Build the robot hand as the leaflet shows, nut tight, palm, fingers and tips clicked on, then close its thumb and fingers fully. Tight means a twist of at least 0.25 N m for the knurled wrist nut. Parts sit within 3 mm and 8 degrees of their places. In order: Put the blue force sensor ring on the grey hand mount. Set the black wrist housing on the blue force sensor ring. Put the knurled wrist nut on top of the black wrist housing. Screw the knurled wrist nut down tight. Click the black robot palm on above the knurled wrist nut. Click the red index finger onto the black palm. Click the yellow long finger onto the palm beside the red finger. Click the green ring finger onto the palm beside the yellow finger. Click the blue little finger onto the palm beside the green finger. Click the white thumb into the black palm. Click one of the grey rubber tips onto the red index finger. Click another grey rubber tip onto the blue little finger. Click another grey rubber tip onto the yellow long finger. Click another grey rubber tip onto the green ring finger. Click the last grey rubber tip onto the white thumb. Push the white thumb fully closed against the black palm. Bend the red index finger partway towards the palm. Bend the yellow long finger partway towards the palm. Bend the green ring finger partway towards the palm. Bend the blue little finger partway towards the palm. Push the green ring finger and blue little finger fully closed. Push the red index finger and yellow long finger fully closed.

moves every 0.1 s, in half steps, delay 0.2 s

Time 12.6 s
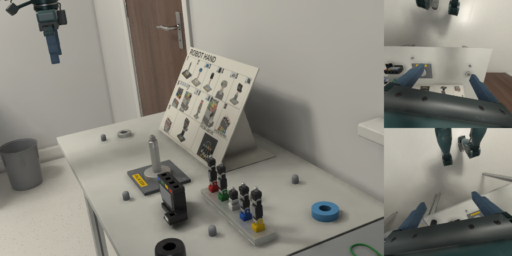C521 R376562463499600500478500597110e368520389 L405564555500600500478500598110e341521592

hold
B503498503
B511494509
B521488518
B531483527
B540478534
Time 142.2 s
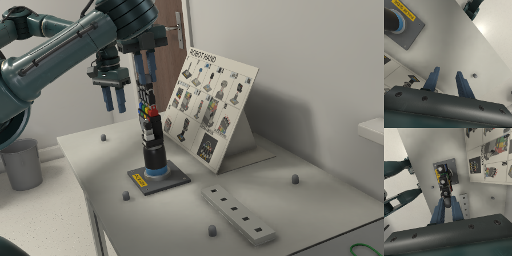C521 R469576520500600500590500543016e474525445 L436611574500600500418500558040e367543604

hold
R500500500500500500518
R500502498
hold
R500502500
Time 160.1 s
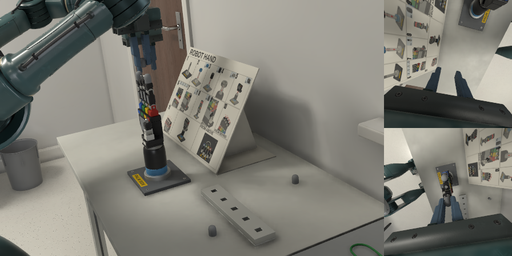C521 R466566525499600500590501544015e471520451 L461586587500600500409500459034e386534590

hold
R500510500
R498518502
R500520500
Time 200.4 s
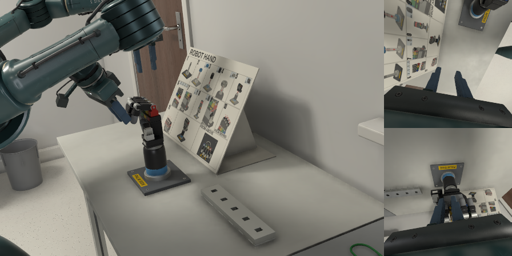C521 R453597515538587531441497581016e477529441 L461586587500600500409500459034e386534591

R489498494
R479492488500502500540
R480478484500504498540
R488462480500508498540
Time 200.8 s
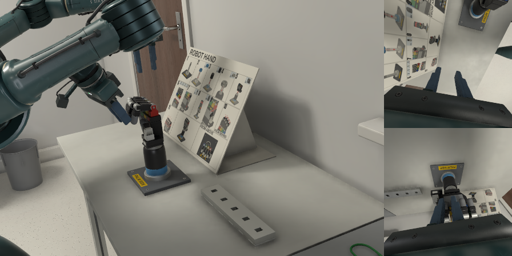C521 R452598514538587531441497581016e477529441 L461586587500600500409500459034e386534591

R488446474498514498540
R488434470498516498540
R487430468498516498540e474454475
R489430468498518498535
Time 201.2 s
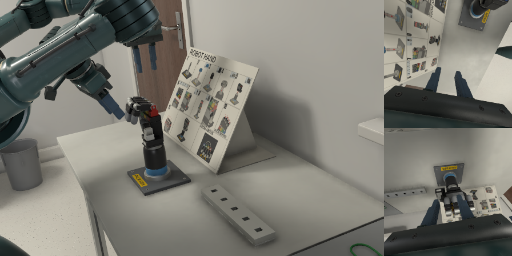C521 R449590510541587528446498584046e474524439 L461586587500600500409500459034e386534591

R490442473498514498500
R492460481498510500500
R496480491
hold
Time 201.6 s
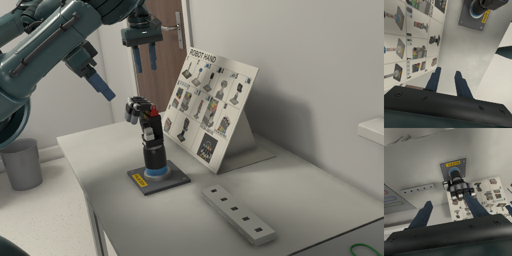C521 R446575503545587522456499590082e469515434 L461586587500600500409500458034e386534590

hold
hold
hold
hold
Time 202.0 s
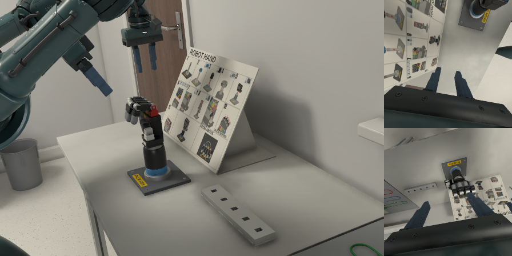C521 R445573502545587521458500591090e468514433 L461586587500600500409500459034e386534590

hold
hold
hold
hold
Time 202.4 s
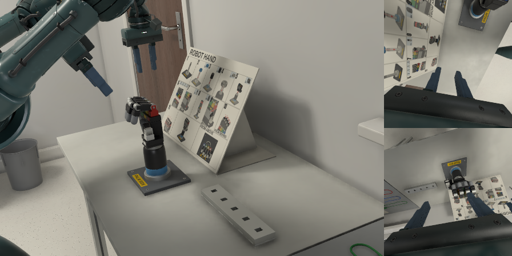C521 R445573502545587521458500591090e468514433 L461586587500600500409500459034e386534590

hold
hold
hold
hold
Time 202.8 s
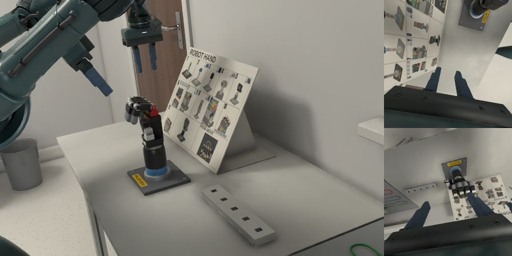C521 R445573502545587521458500591090e468514433 L461586587500600500409500459034e386534590

done
